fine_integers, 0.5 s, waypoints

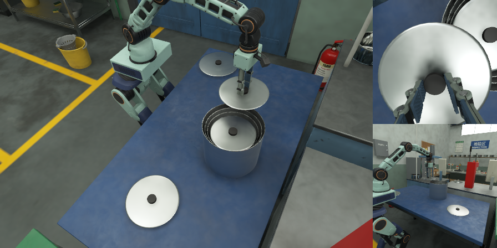R 628 -81 271, 0 0 -100, -15 -99 0, 37. Base. Camera 865 -817 971, -38 51 -77, 86 51 -9
62781,-8089,27103,31317,-2324,33,3660,0,0,0

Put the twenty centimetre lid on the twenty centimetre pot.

64741,-20456,26312,30835,-5495,66,2794,2,5,0
